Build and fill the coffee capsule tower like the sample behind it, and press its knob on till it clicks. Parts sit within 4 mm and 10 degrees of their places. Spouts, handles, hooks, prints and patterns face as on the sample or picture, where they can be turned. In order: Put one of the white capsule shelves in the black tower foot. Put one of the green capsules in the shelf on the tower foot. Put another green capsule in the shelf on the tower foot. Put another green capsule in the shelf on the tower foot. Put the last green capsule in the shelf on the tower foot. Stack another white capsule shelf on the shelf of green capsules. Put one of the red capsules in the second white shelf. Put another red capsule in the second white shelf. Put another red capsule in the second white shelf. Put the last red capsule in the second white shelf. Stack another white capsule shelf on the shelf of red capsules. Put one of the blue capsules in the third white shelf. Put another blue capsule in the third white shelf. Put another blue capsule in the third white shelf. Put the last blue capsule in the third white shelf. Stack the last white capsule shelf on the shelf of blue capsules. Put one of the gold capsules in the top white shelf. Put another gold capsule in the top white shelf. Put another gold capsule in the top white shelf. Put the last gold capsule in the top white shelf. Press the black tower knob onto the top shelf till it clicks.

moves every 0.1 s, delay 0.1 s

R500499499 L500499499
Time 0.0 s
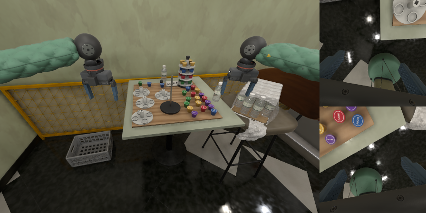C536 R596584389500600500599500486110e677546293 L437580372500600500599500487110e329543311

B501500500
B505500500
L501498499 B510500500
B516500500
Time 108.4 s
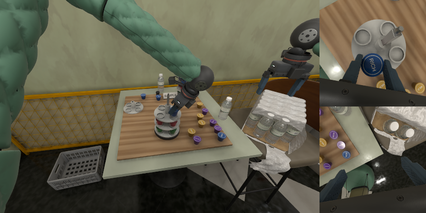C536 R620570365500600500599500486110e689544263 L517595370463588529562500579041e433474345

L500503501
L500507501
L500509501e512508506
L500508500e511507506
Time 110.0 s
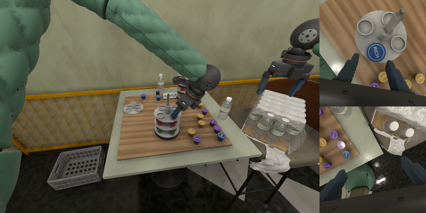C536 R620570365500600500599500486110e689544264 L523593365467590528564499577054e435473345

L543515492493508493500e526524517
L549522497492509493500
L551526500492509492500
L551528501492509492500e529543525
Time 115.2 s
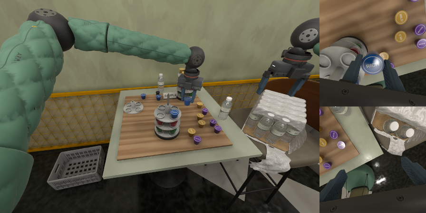C536 R620570364500600500599500486110e689544263 L535593389500600500589500454041e415511363

L467500496500513500500
L476503490500510500500
L482507488500506500500
L489507492500503500500
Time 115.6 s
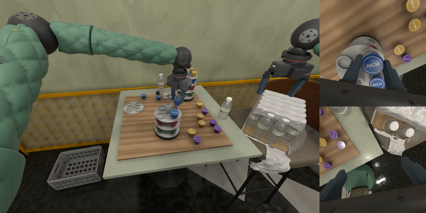C536 R620570364500600500599500486110e690544263 L523594388500600500580500440041e402513360

hold
hold
hold
L499498498
L498501498
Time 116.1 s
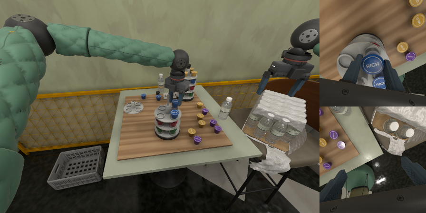C536 R620570364500600500599500486110e689544263 L521596387500600500579500439041e400514360

L498505499
L498508500
L499509500
L499507499
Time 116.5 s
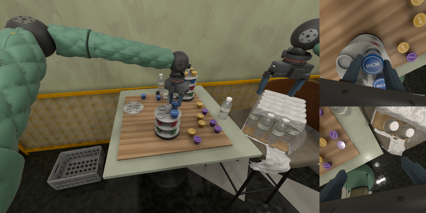C536 R620570364500600500599500486110e689544263 L521598387500600500579500439041e400516360

L499505499
L499502499500501500513
hold
hold
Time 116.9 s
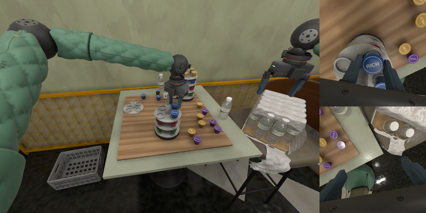C536 R620570364500600500599500486110e689544263 L521601387500600500579500438045e400517361

hold
L499493499e506498501
L499485499
L501479501
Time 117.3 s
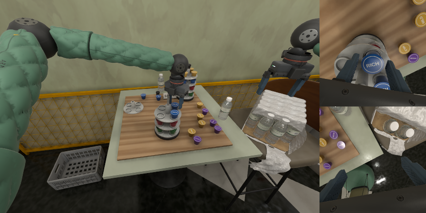C536 R620570364500600500599500486110e689544263 L521599386500600500578500438054e400516360

L501479503500499500500
L500486509
L496495518500498500500
L491505529500498500500e505510505
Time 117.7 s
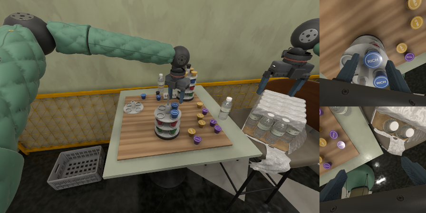C536 R620570364500600500599500486110e689544263 L521593390500600500579500439054e400513360

L487512539500497500500e504514506
L484516545501496500500e505517507
L483518547501496500500e506520508
L483519547501496500500e508521509
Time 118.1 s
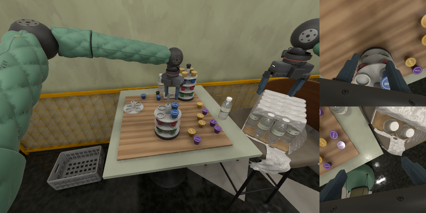C536 R620570364500600500599500486110e689544263 L516598406500600500582500443054e400517361

L484519547500496500500e510521509
L483519547501496500500e512523510
L483519547501497500500e512523509
L483519548501497499500e515523510
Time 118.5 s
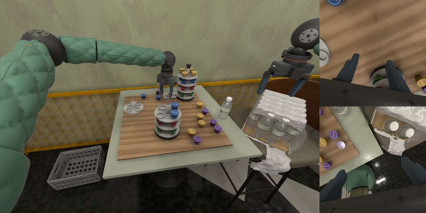C536 R620570364500600500599500486110e689544263 L510607425500600500585500447054e401524363

L483519547501496499500e518521510
L483519546501496500500
L484520547501496500500
L485520543500496500500
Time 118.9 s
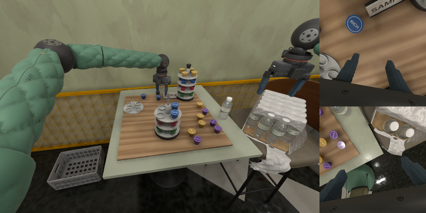C536 R620570364500600500599500486110e690544263 L503615445500600500587500451054e406531366

L487520537e527524510
L490517528501498500500e524520508
L494511519
L496507510
